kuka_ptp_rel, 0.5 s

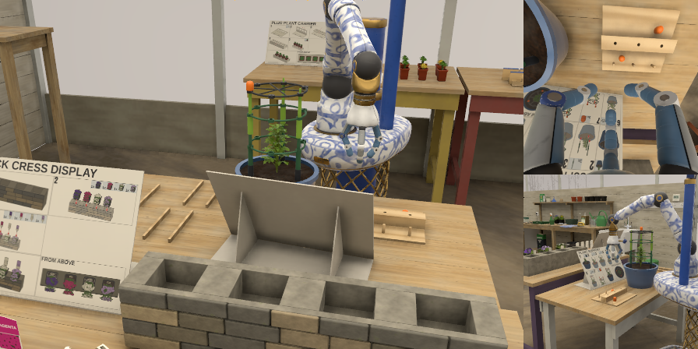R joints -19 27 22 94 -11 61 -40, 447 275 250, 0 0 -100, 10 99 0, 46, tips 0 -31 146, 26 16 146, -27 16 146. Torso joints 483. Base. Camera 1744 838 769, -76 -53 -39, -57 82 0

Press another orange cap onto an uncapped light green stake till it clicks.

PTP_REL {A1 -5.43, A2 10.08, A3 -1.62, A4 6.10, A5 -5.91, A6 -15.27, A7 12.39}
GRIP(45.6)
